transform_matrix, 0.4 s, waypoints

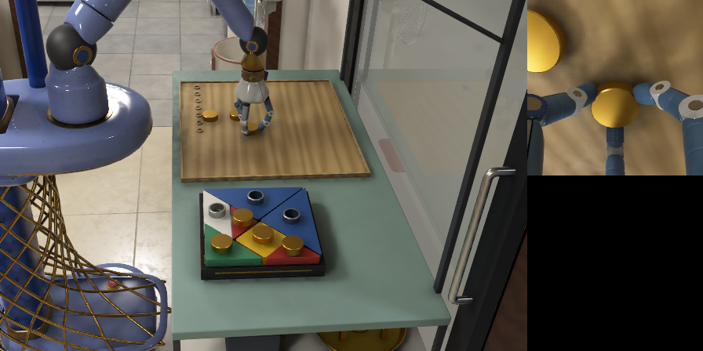R 495 103 865, 0 0 -100, 55 -83 0, 39, tips 0 -27 146, 23 14 146, -25 14 146. Base. Camera 311 -1436 1796, 12 81 -58, 99 -11 5
matrix: 0.833 0.553 0.002 0.495 0.553 -0.833 -0.001 0.103 0.002 0.002 -1.000 0.865; gripper: 0.039; thumb: 0.000 -0.027 0.146; index: 0.023 0.014 0.146; middle: -0.025 0.014 0.146
base: 0.000 0.000 0.000

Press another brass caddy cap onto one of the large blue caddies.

matrix: 0.833 0.553 0.003 0.498 0.553 -0.833 -0.001 0.075 0.002 0.002 -1.000 0.894; gripper: 0.024; thumb: 0.000 -0.005 0.136; index: -0.004 -0.002 0.130; middle: 0.003 -0.001 0.131
